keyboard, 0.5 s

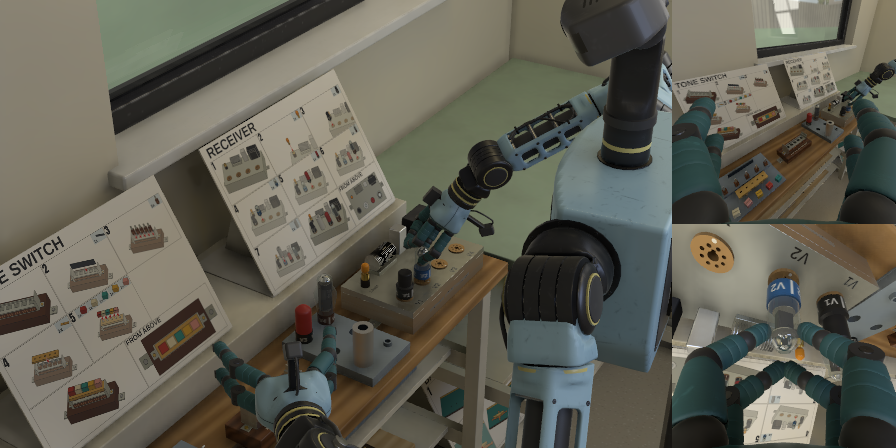R 125 1118 1763, -58 82 6, -11 -1 -99, 21, tips 18 -18 130, 19 19 131, -19 5 126, -19 -5 126. L -88 821 1060, -23 7 97, 97 2 23, 112, tips 19 66 131, 19 -66 131, -19 -66 131, -19 66 131. Base. Camera 1241, -1 52 86, 100 2 0

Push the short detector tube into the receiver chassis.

R> f11 x15 L> s1
